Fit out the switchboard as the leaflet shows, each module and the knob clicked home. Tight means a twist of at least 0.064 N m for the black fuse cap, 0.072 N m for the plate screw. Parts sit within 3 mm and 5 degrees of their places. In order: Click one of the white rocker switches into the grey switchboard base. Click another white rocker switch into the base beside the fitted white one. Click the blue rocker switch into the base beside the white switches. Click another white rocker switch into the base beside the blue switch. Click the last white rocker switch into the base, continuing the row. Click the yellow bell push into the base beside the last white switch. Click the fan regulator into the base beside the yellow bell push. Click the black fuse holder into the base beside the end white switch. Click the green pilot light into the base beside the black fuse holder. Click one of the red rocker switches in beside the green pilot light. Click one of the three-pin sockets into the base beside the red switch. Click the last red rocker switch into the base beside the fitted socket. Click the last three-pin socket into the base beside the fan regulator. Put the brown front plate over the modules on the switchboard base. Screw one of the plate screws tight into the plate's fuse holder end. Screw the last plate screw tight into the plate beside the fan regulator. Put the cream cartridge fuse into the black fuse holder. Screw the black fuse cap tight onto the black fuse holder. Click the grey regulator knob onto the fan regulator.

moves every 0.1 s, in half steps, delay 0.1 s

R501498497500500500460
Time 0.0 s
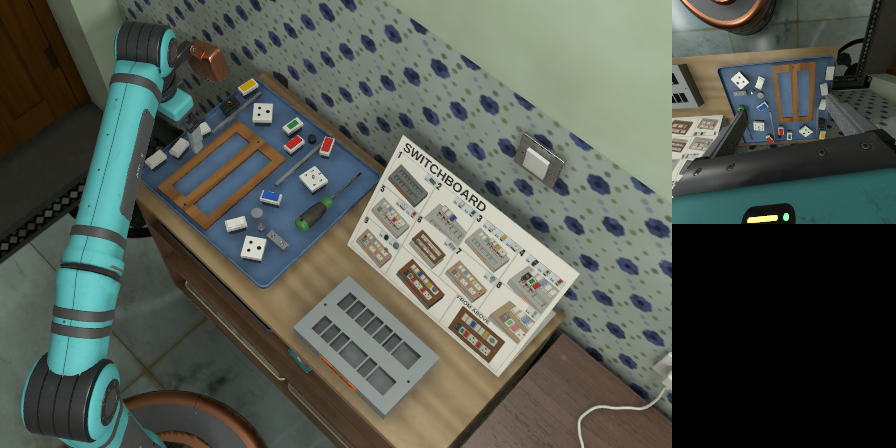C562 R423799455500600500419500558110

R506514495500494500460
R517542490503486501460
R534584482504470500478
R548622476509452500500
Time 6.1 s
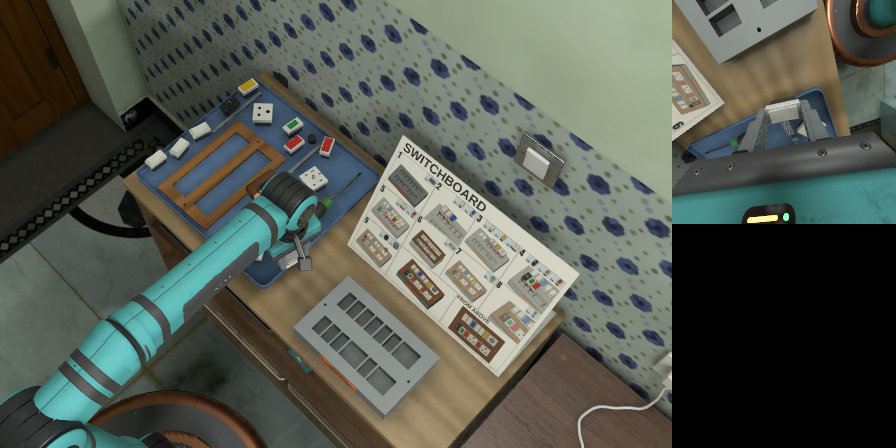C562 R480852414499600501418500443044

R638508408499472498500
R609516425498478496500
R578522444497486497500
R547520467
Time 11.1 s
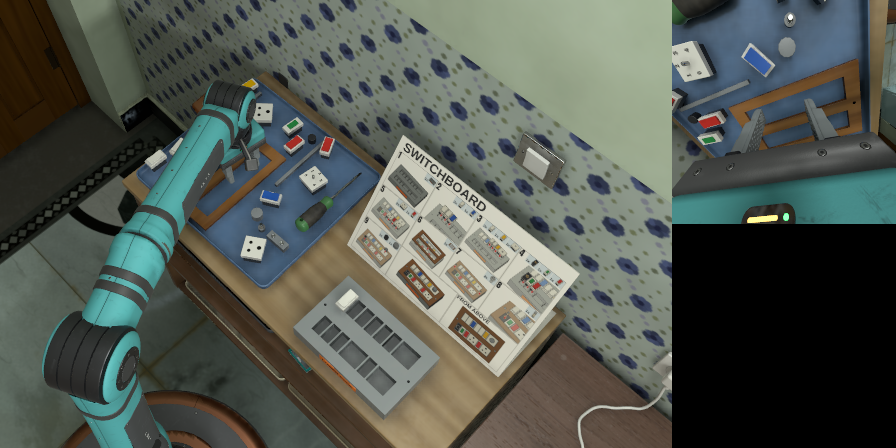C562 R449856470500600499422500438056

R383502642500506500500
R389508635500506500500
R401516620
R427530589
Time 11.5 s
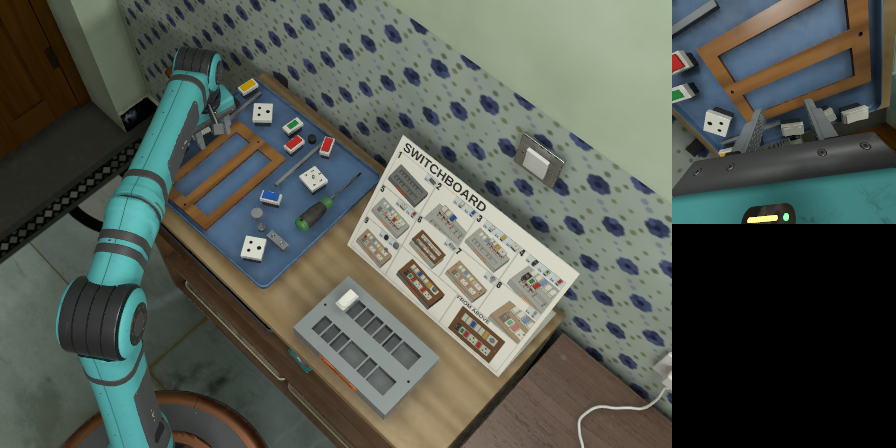C562 R430857494501600499420500440056

R454540557503502501500
R477536526
hold
hold
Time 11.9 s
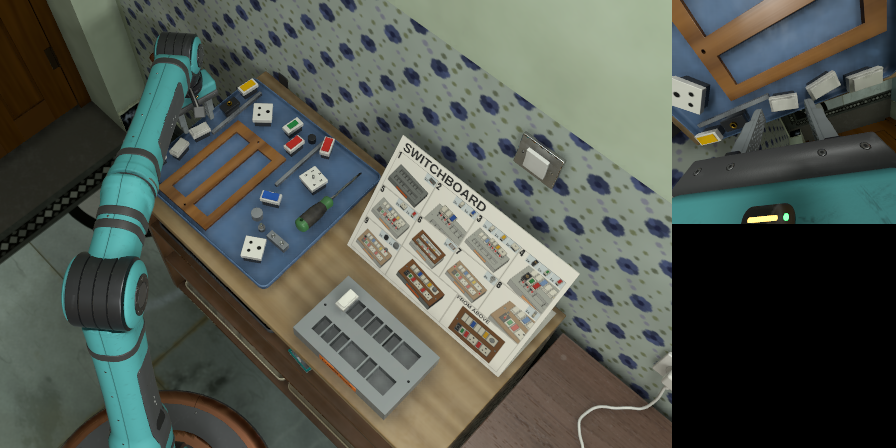C562 R421862506501600500419500441056

hold
hold
hold
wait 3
R503496497
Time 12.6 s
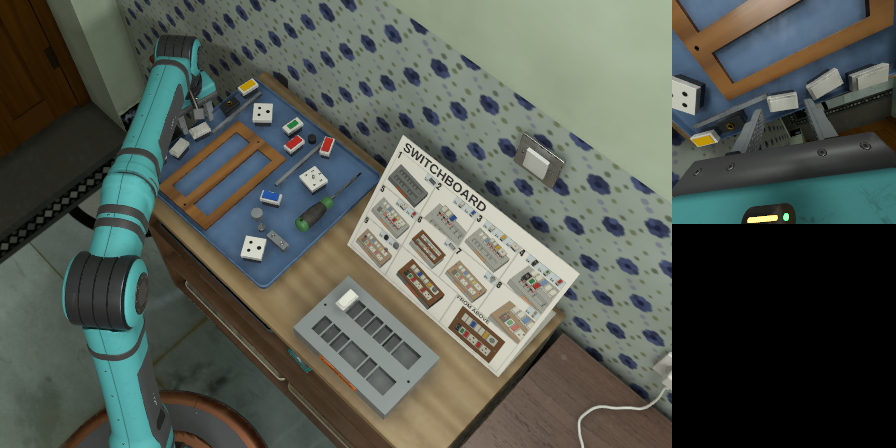C562 R420863507500600500419500442056

hold
hold
R503512497500506500500
R503526497500510500500
R503536497
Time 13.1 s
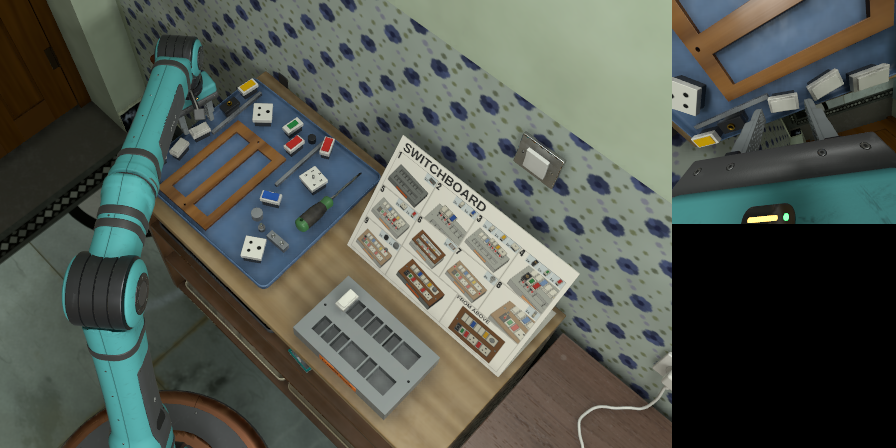C562 R421864506500600500418500442056

R501534497
R501524497
R501516497500502500500
hold
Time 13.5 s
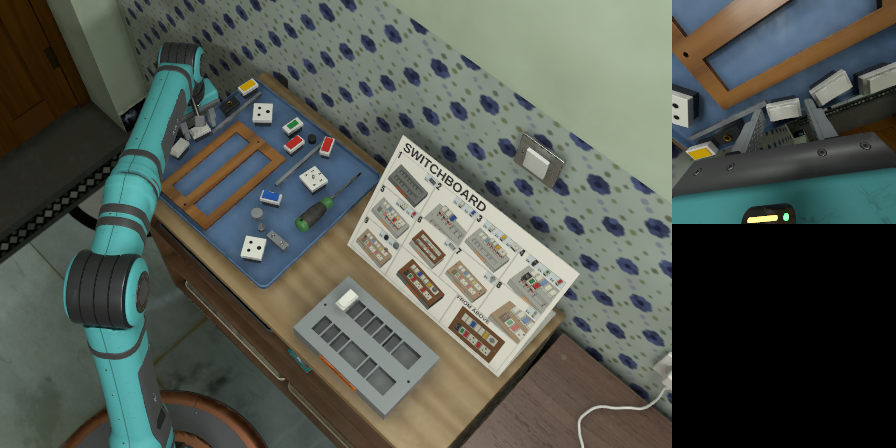C562 R421869506500600500416500445056

R501504497500500500460
R499500498500500500460
R499498498501500502460
R499496498501500502490
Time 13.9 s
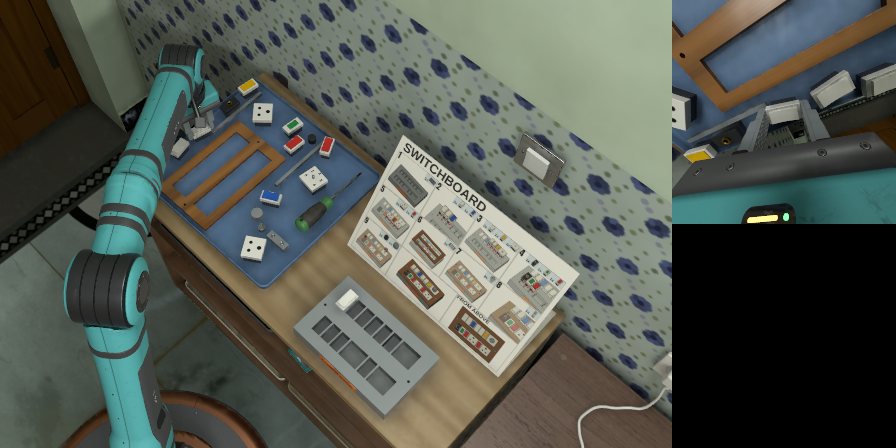C562 R421870506500600500416500446044

R501492497500500500490
R501466497500500500490
R506434493
R523404469
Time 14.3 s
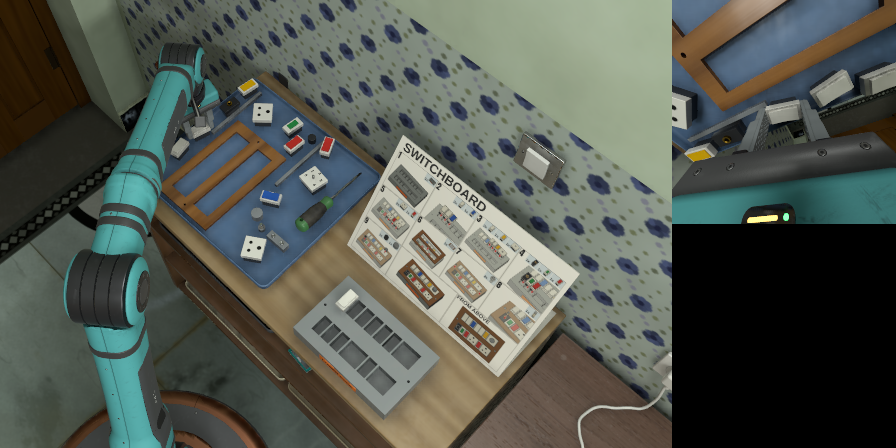C562 R421869506500600500416500446044

R548392438500498500500
R577410400500496500500
R600440372500494500500
R614470355500492500500
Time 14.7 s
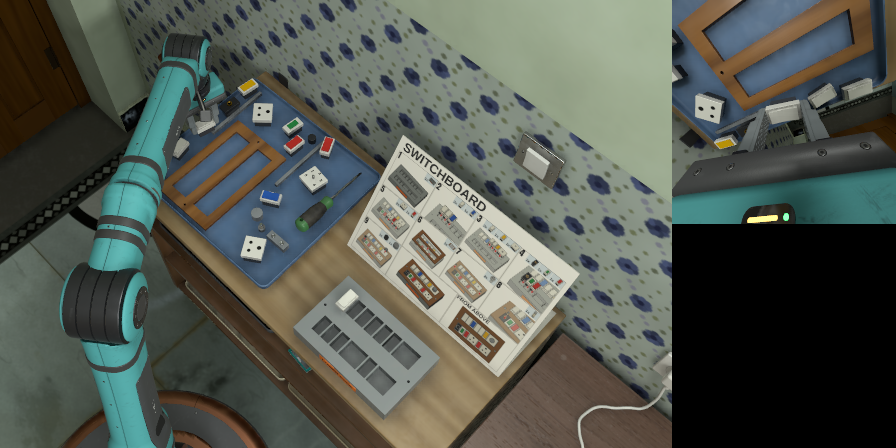C562 R428854498500600500417500445044

R621488347500492500500
R622494344500492500500
R623498342499492498500
R623498342499490498500
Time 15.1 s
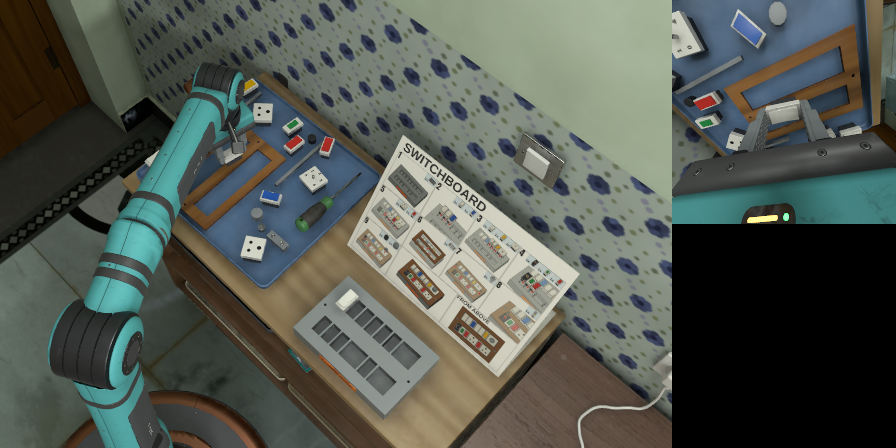C562 R445852476499600500419500441044

R623498342499490498500
R624498344499490498500
R624498344499490498500
R626498343499490498500
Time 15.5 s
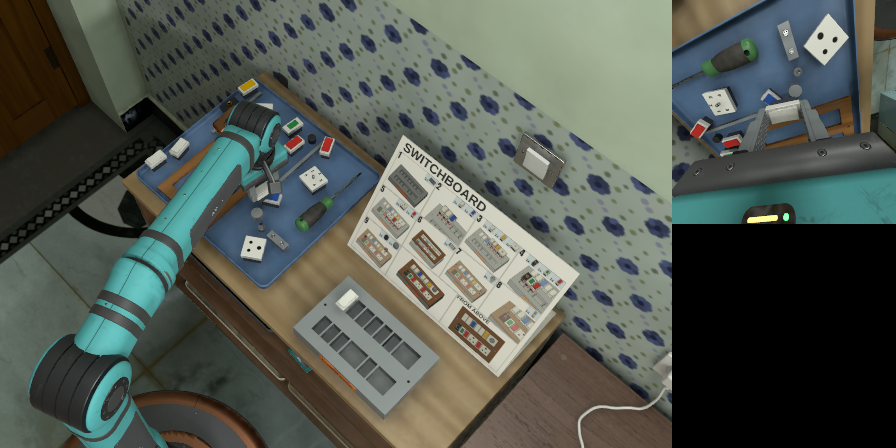C562 R463852452499600501422500437044

R625498341499490498500
R625498341499492498500
R624498344499492498500
R624498344497492499500
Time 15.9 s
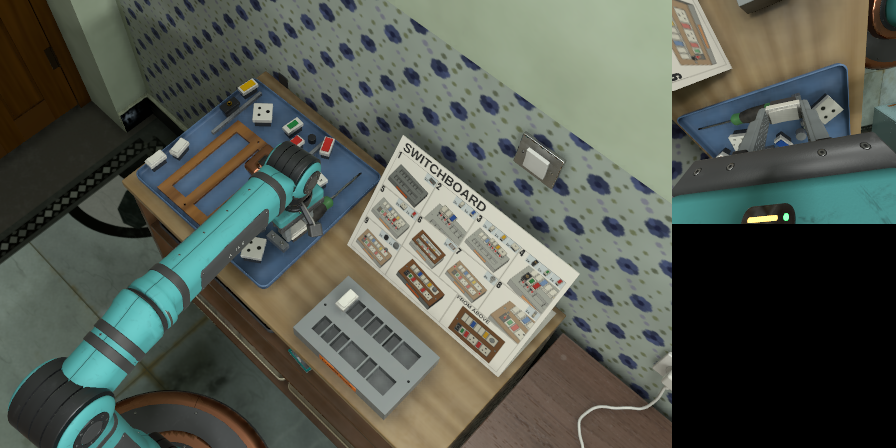C562 R479852432499600501425500434044

R622498344497492499500
R618500351497492499500
R608506362
R587516389499496498500
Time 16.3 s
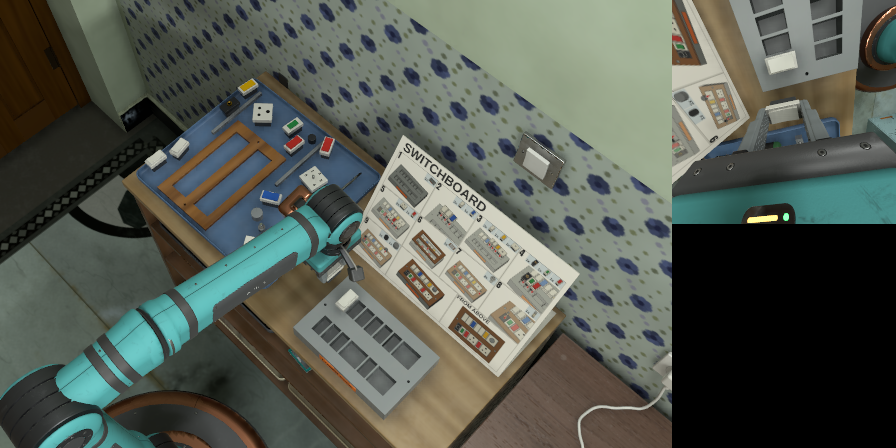C562 R499852406499600501428500430044

R563522418
R537520452
R520512476
hold
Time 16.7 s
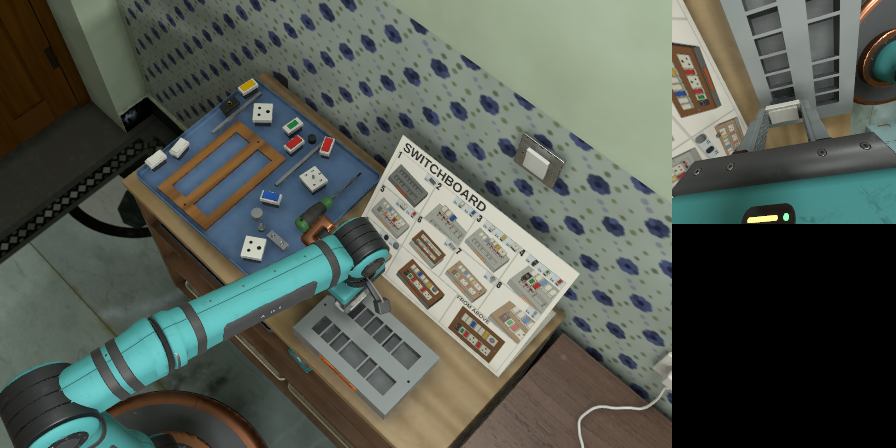C562 R509855394499600501429500430044

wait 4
R497498499
R496498502
hold
R496498502
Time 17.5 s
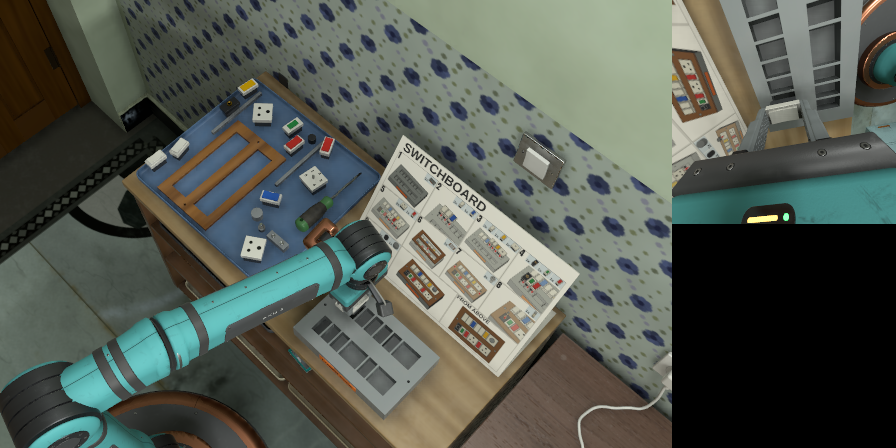C562 R509856393500600500429500430044

hold
hold
R497514499
R497526497500498500500
R498534496
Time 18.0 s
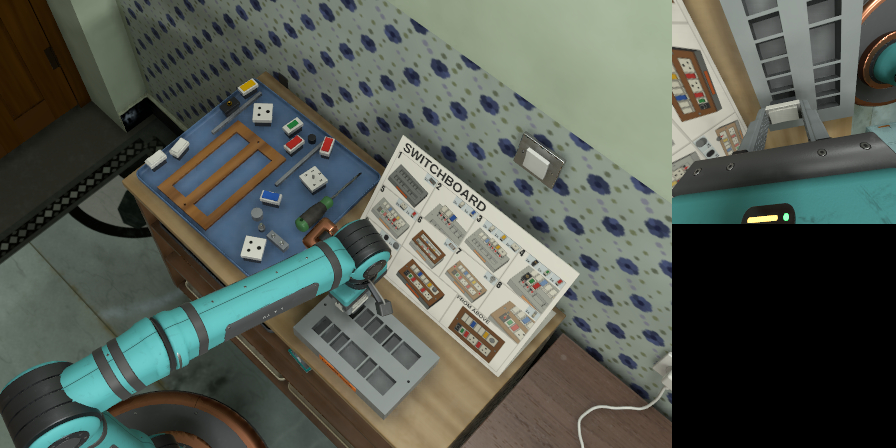C562 R509856394500600500429500430044

R499532498
R499534498
R497536499
R497544499
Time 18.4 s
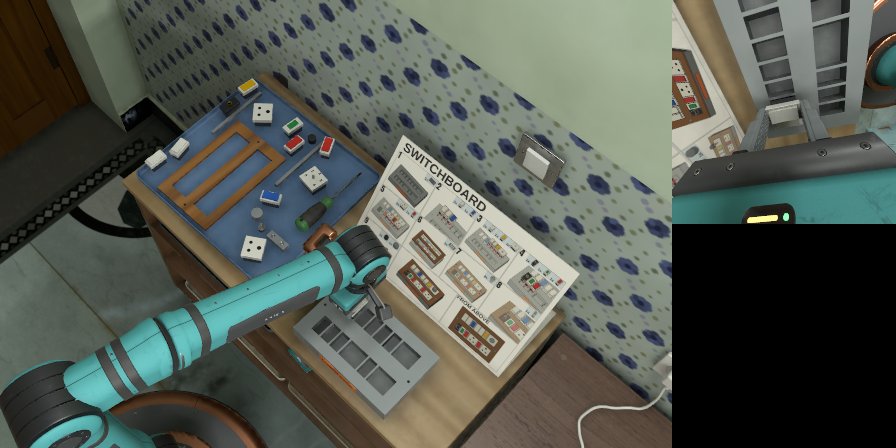C562 R509861393500600500430500429044

R497546499
R497538499
hold
R497510499
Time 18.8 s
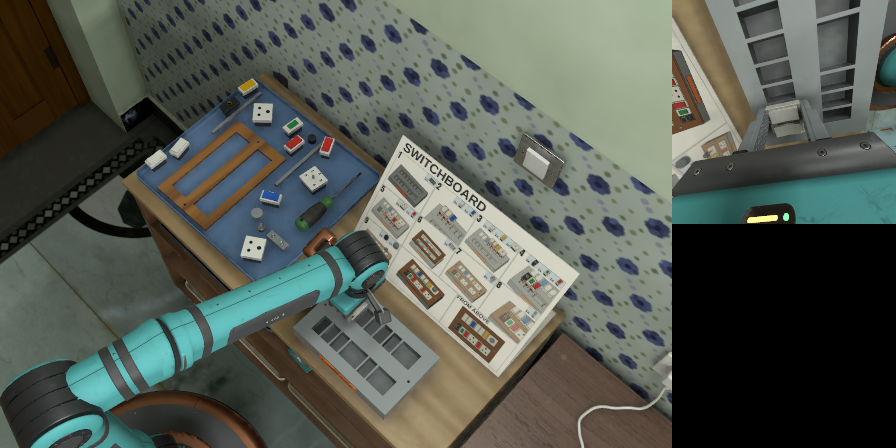C562 R509865393500600501430500429044

R497498499
R497494499
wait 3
R497494499500500500512
hold
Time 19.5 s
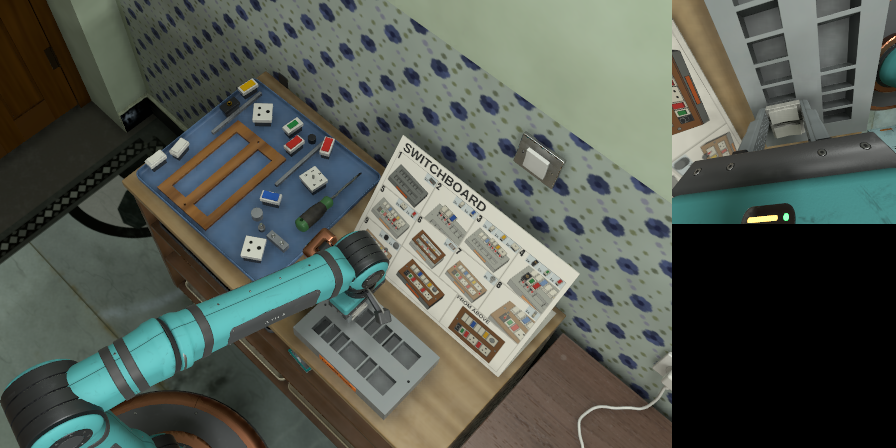C562 R509866393500600500430500429046

hold
hold
R498494501
R495472504500502500500
R489450514500506500500
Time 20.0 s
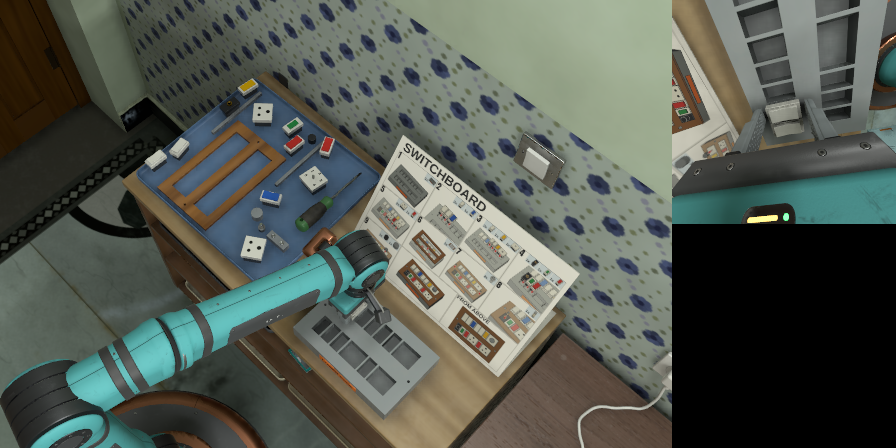C562 R509865393500600500430500429056

R464442550500518500500
R437448587500532500503
R413468622500548500500
R400482641500560500500
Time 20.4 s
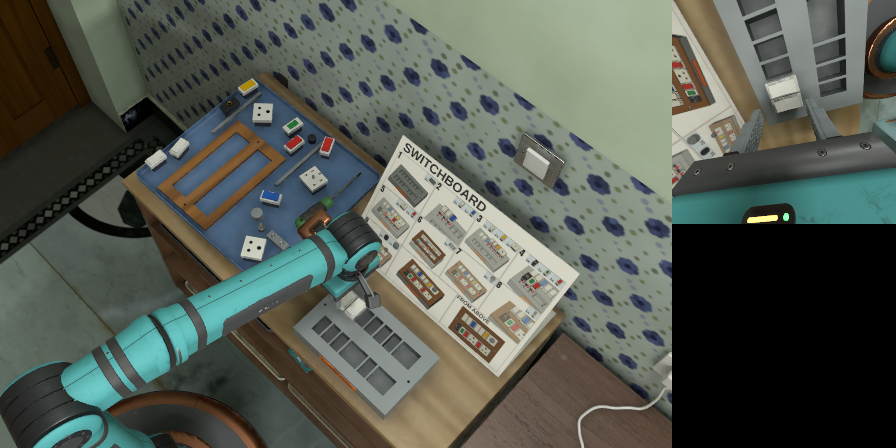C562 R504858401500600500423500436059

R394492648500570500500
R392496652500576500500
R391498654503578501500
R391500654503578501500
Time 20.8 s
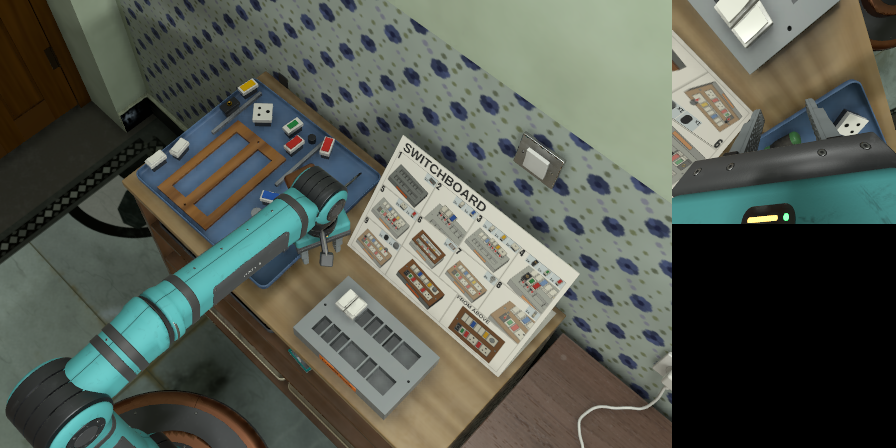C562 R489856423500600499406500466059

R391500654503576501500
R392500652502574499500
R398508642500564500500
R409518628502554499500
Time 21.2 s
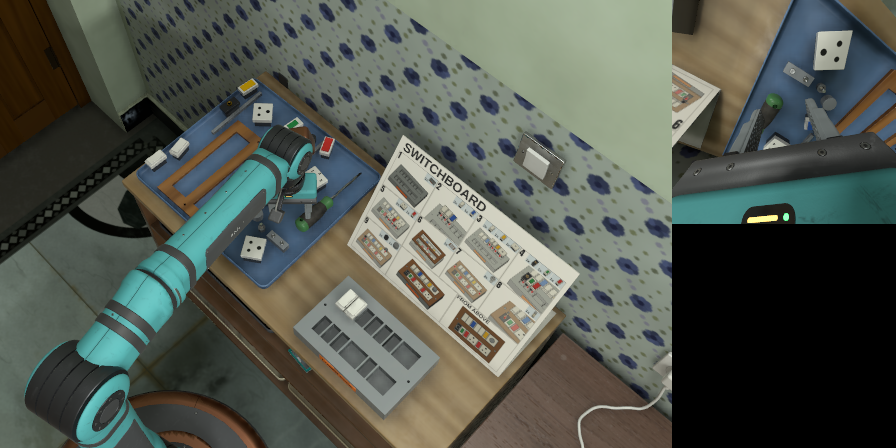C562 R474856446501600499400501505059

R433534593503538501500
R457542560503526501500
R478536528
hold
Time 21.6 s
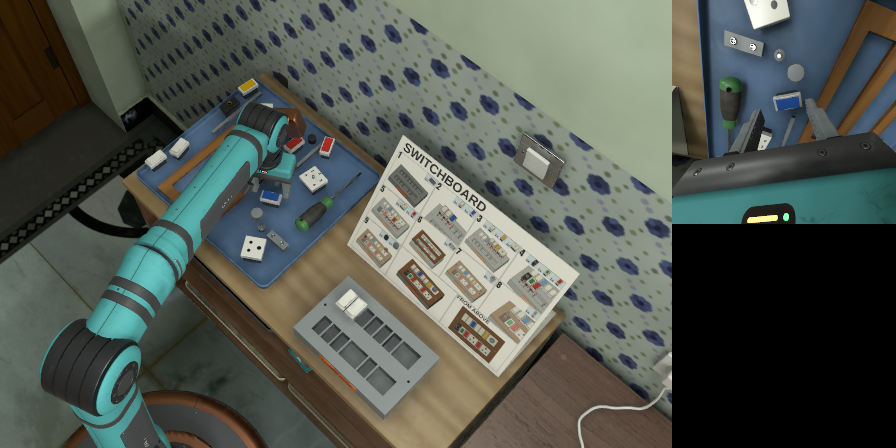C562 R464860460501600500403501524059

hold
hold
hold
hold
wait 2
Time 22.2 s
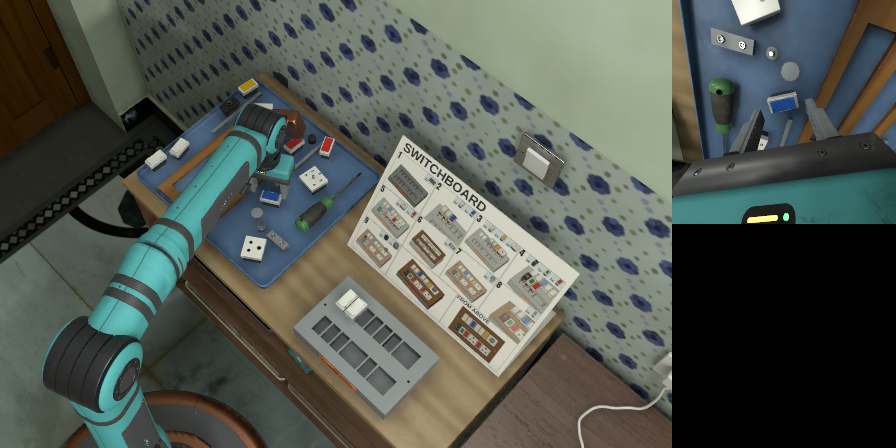C562 R463863461500600500404500527059

R501498497
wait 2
R501514497
R501528497
R501536497
R499534498
R499524498
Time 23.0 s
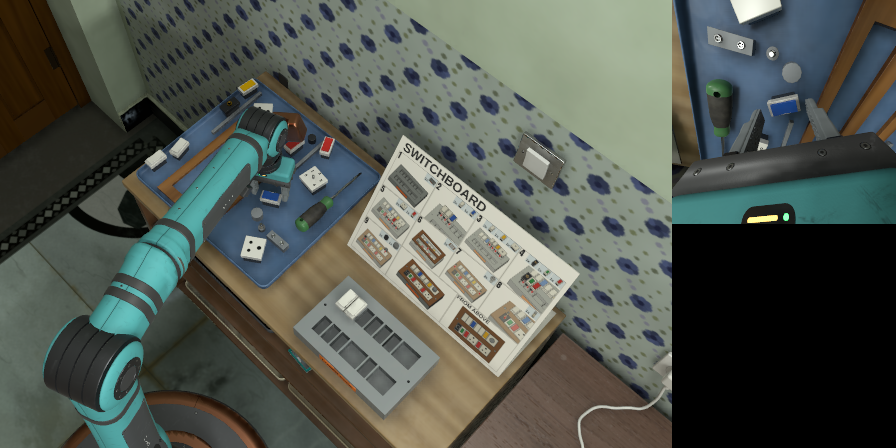C562 R464866461500600500404500527059

R499516498
R499508498
R499504498500500500460
R499500498500500500460
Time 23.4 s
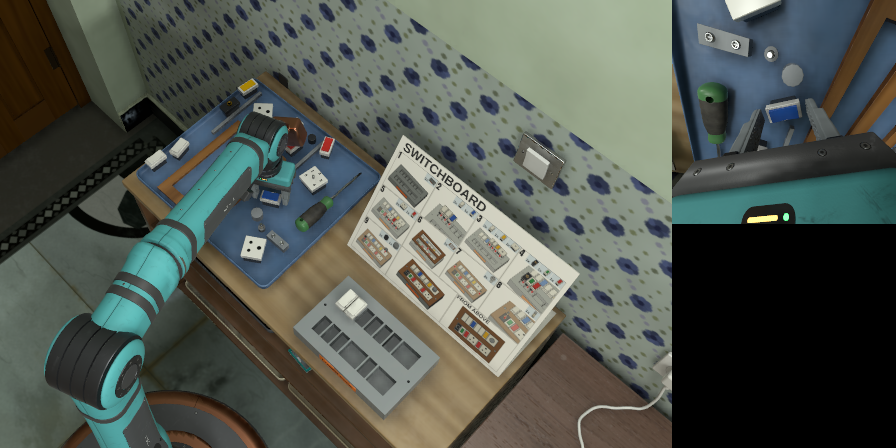C562 R464870461500600500404500527059

R499498498500500500460
R499498498500500500490
R499494498500500500490
R499472498500500500490
R502442495500498500500
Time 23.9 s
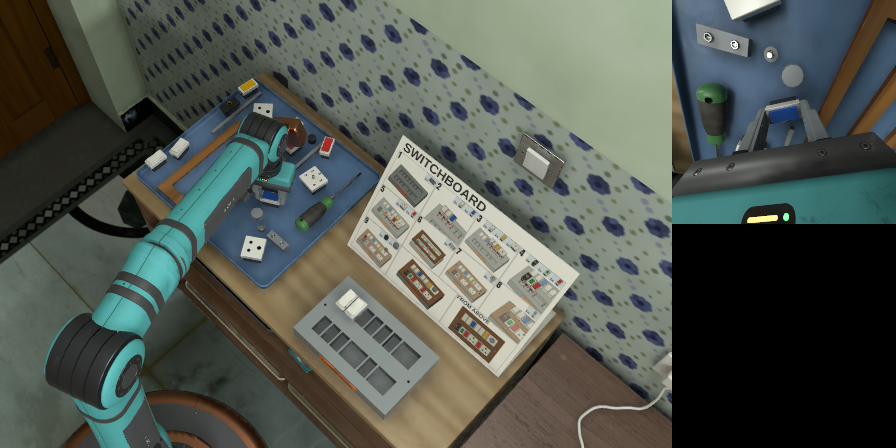C562 R464870461500600500404500527044

R516410477500490500500
R535394451500480500500
R560410415500466500500
R580436386500456500500
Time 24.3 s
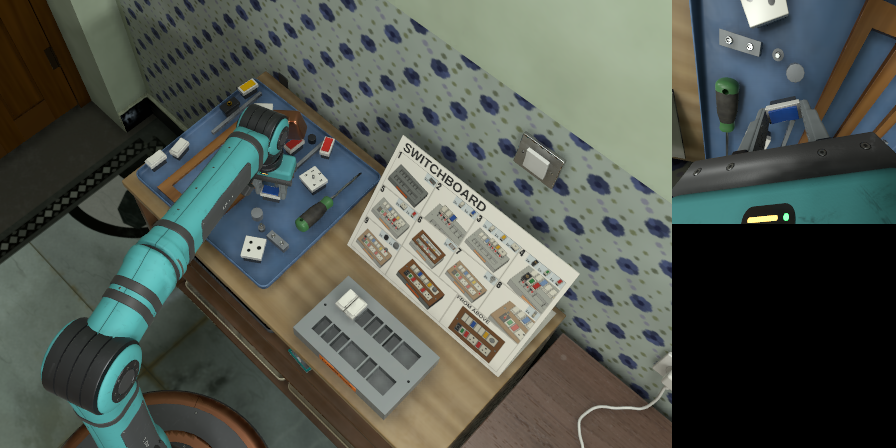C562 R465860459500600500403500523044

R594466364500446500500
R600484354500438500500
R603494351499434498500
R603496351499430498500
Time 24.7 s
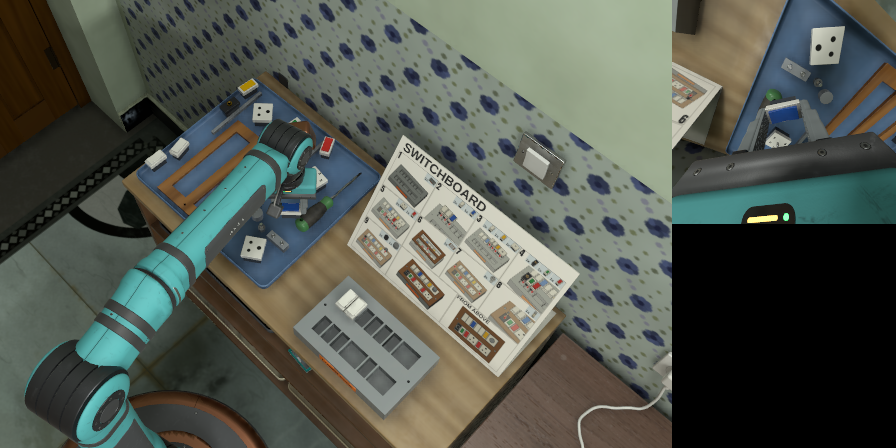C562 R476853444500600500400500503044

R604498348499430498500
R603498351499430498500
R604500348497434499500
R603500351497438499500
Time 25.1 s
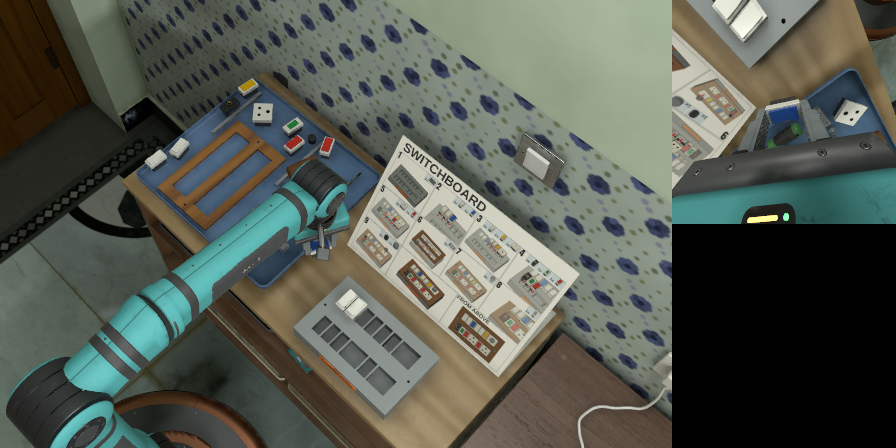C562 R493852419500600501407500463044

R598502360497446499500
R587506374499454498500
R568516400499464498500
R548522427499476498500
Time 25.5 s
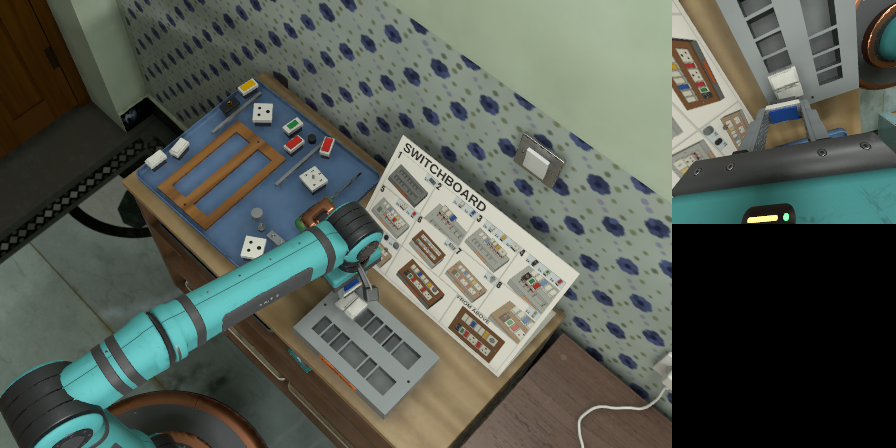C562 R507853398499600501422500437044

R528520456497486499500
hold
hold
hold
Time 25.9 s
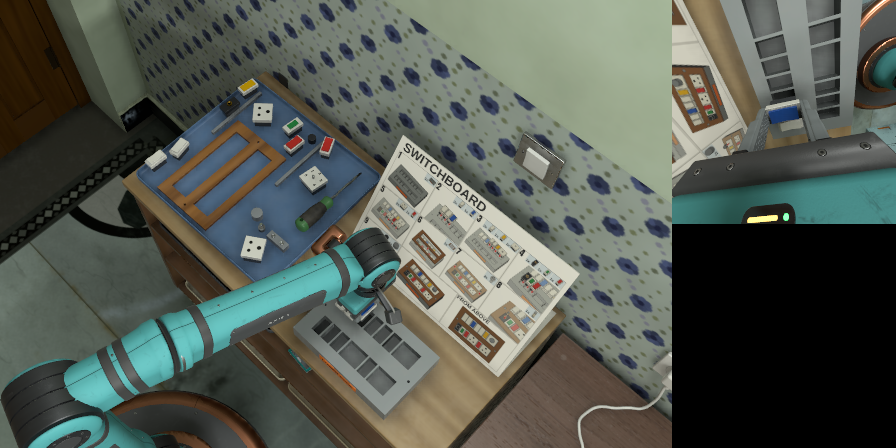C562 R513856389500600500429500429044

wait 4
R496498500
hold
hold
R497512499
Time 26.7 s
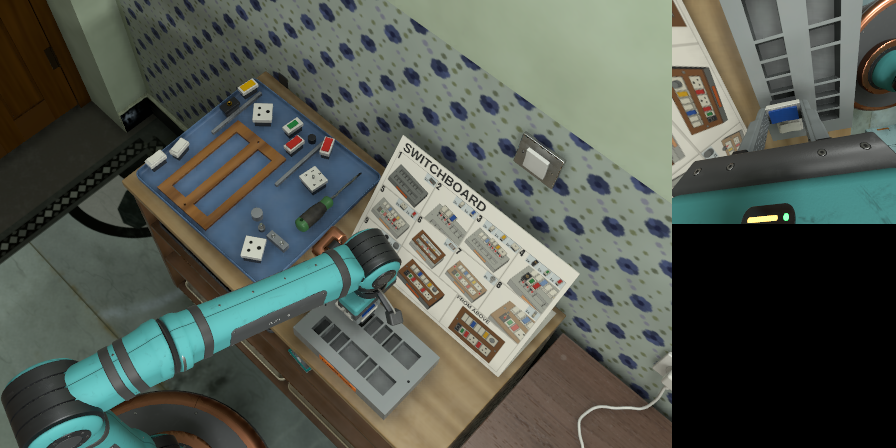C562 R513856389500600500429500429044

R497526499503500501500
R497534499
R497532499
R497532499
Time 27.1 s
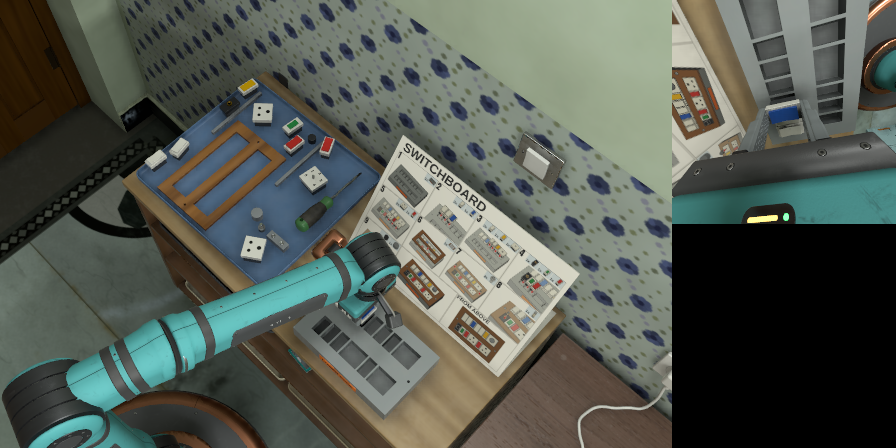C562 R513860389500600501429500429044

R497536499
R500542500
R497548499
R497540499
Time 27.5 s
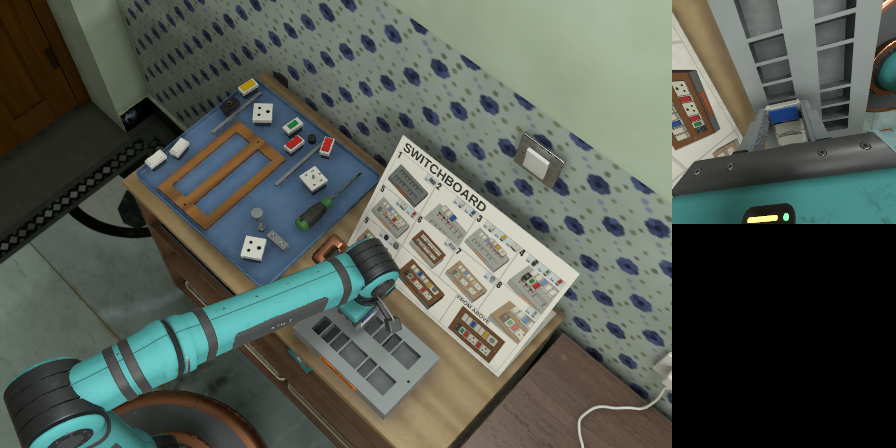C562 R513865389500600501429501429044

R497530499
R497510499
R497496499
R497494499
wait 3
R497494499498500501512
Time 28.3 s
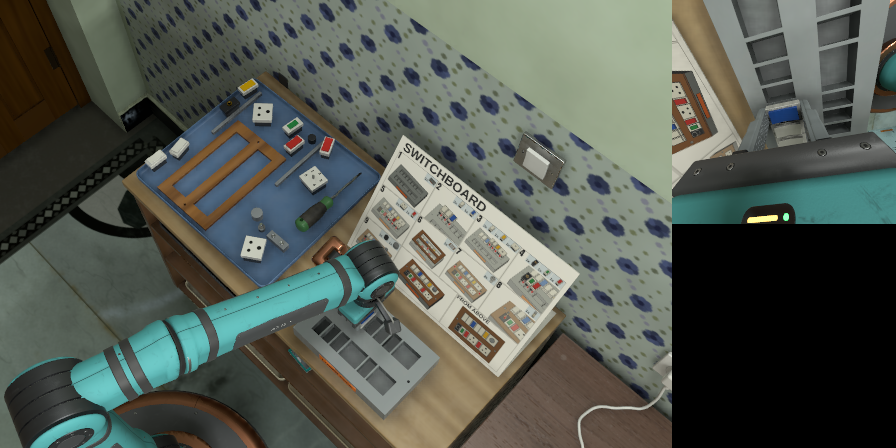C562 R513866389500600501429501429044

hold
hold
hold
R497492499
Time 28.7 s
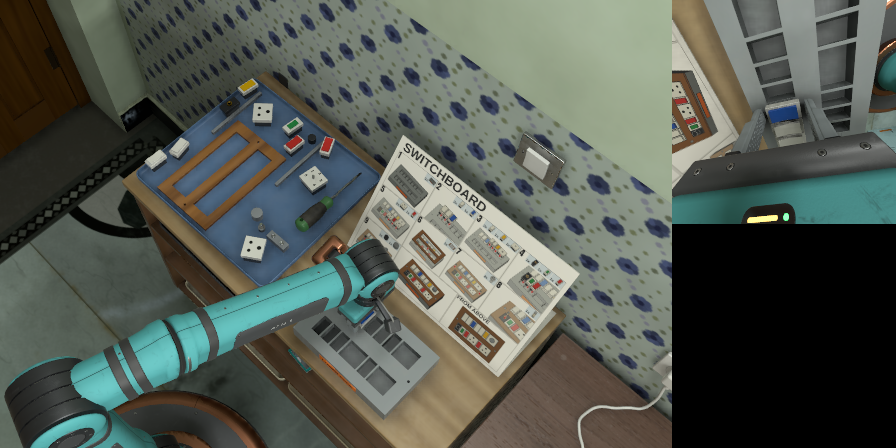C562 R513865389500600500429500429056

R494470505
R481446516
R449440548500498500500
R412450582500496500503
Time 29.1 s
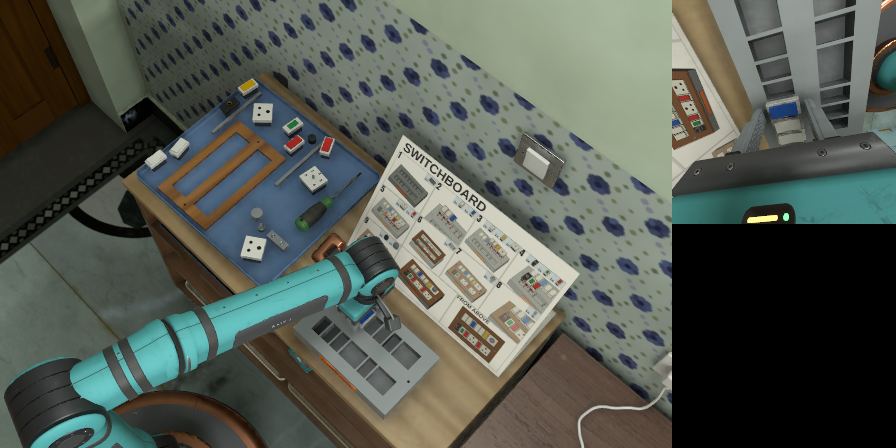C562 R513863390500600500429500429056

R383468614500492500500
R366484630500492500500
R361494637502492499500
R357498639503492501500
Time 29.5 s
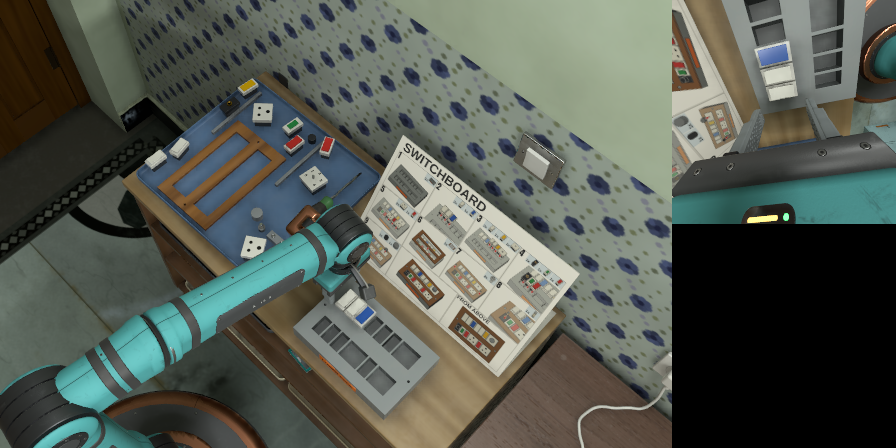C562 R499856404500600500431500427059

R357498639503490501500
R355498640501490502500
R355500640501490502500
R355500640501490502500
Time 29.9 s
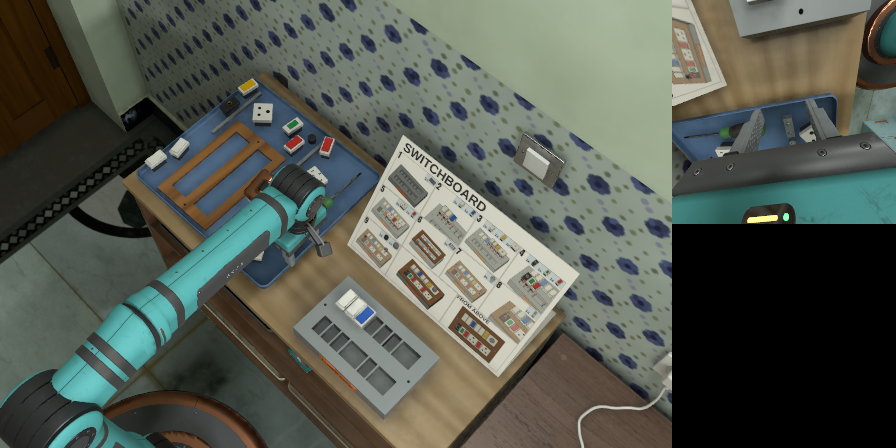C562 R479856424500600500434500424059

R357500639503490501500
R357498639503490501500
R357500639503490501500
R357500639501490502500
